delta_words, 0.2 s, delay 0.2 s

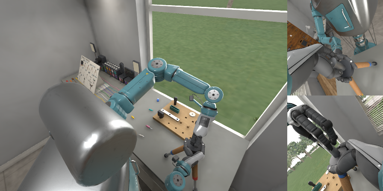R 208 630 369, 9 9 99, 100 3 -9, 35, tips 15 21 123, 23 74 124, 6 68 124. L 207 571 340, 0 100 1, 47 -1 88, 34, tips 15 -23 124, 24 -71 126, 7 -71 125. Base. Camera 863, -4 65 76, 100 6 0

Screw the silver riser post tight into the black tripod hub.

R down 1 tipaway 0 close 15t499517497i499489498m500492497 L left 1 near 1 tipnear 1 ccw 48t500499500i500500500m500500500 B500500500
